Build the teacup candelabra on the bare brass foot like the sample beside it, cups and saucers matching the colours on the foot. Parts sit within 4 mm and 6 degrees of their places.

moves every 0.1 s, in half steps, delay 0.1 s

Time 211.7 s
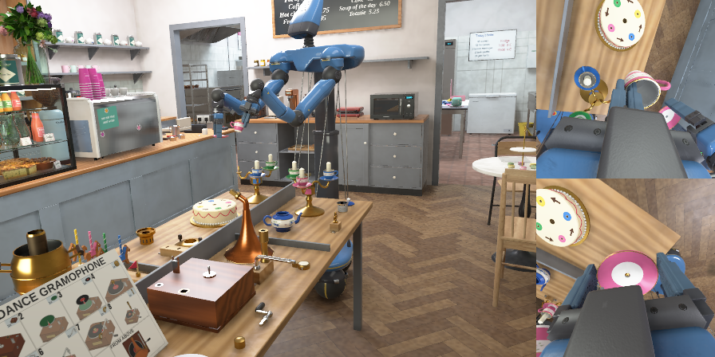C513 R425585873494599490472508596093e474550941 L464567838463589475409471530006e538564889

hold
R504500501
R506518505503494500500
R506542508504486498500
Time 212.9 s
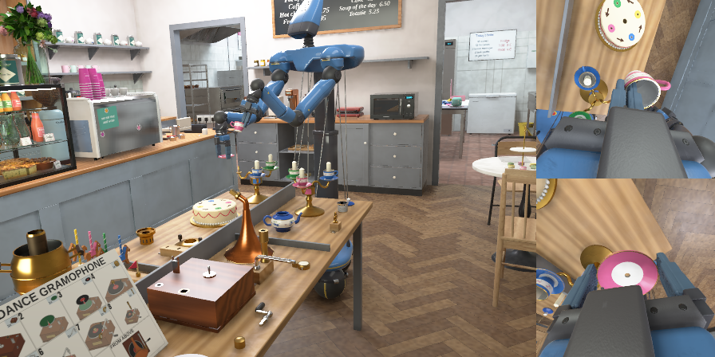C513 R432617882502600499439502580093e478562947 L465567838463589474409471530006e538564889

hold
hold
hold
R502498501
R511502499
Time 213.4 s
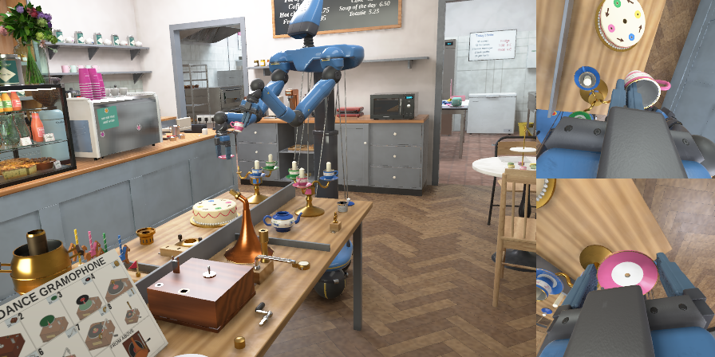C513 R432617882502600499440502580093e478562947 L465567838463589475409471530006e538564889

R530508497
R546514493
R556518491503500500500
R556520491
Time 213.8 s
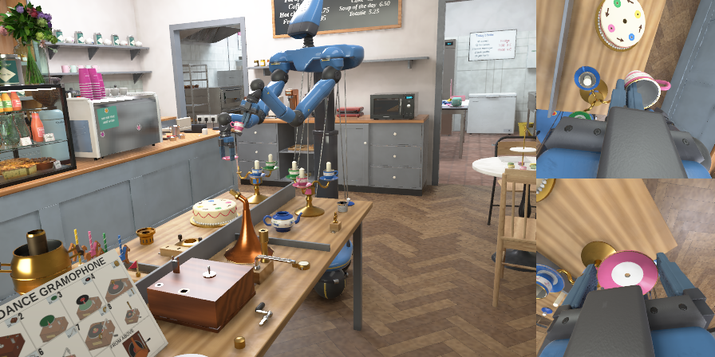C513 R440620880501600500440501580093e483566947 L465567838463589475409471530006e538564889

R549518492
R536522495
R521524497
R510524501
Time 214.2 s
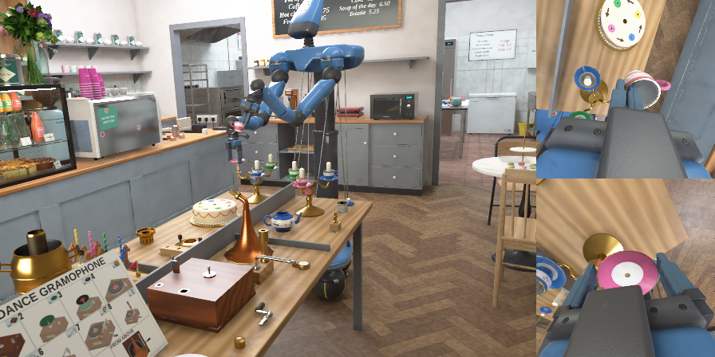C513 R449625879501600500440501580093e488569948 L465567838463589475409471530006e538564889

R503520500
R500516500
R500514500
R500510500
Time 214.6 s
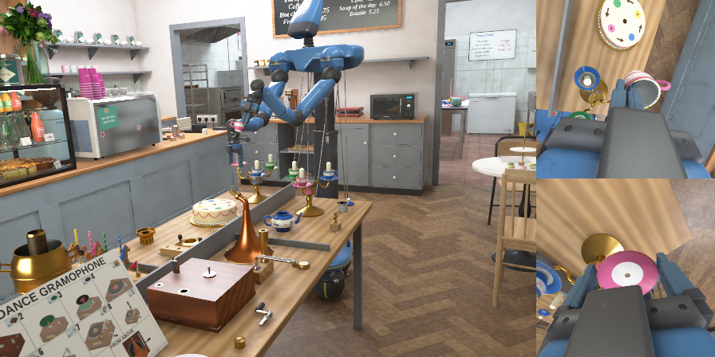C513 R449629879502600500440501580093e488569948 L465567838463589475409471530006e538564889

hold
hold
hold
R502508501
R502518501
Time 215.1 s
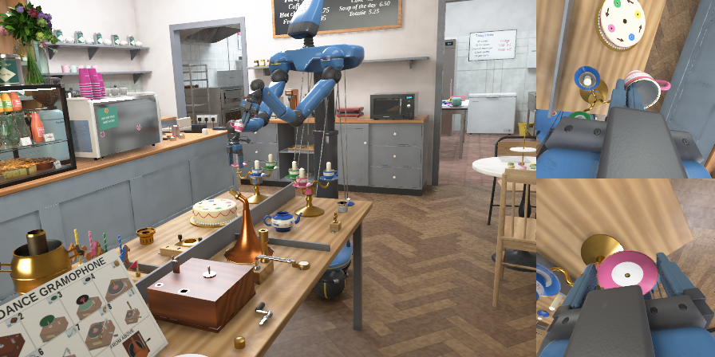C513 R449630879502600500440501580093e488569948 L465567838463589475409471530006e538564889

R503524500
R503524500
R500522500
R500520500500500500510
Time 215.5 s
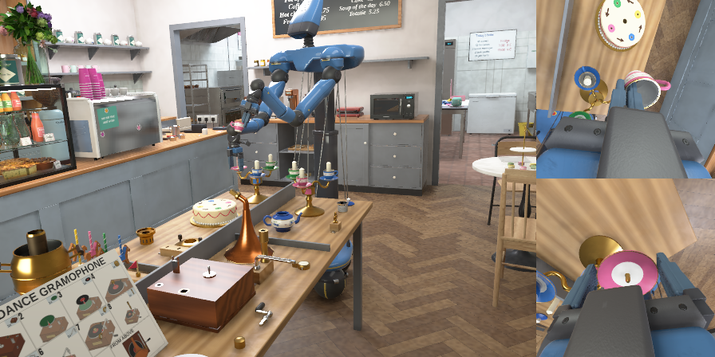C513 R449635879502600500440501580093e488569948 L465567838463589475409471530006e538564889

R502512501
hold
hold
hold
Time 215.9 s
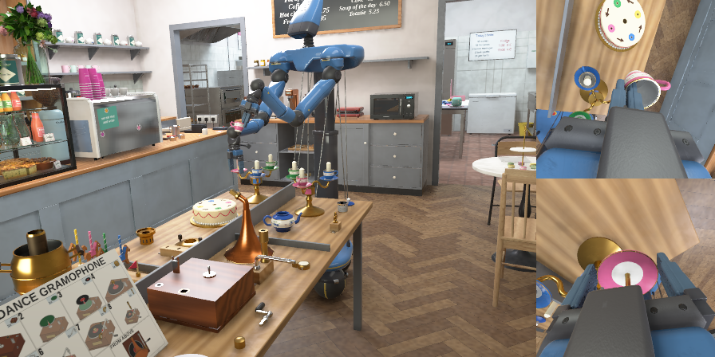C513 R449637879502600500440501580094e488569948 L465567838463589475409471530006e538564889

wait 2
R494492495
R487482491
R485468490
R490456494 L499502502
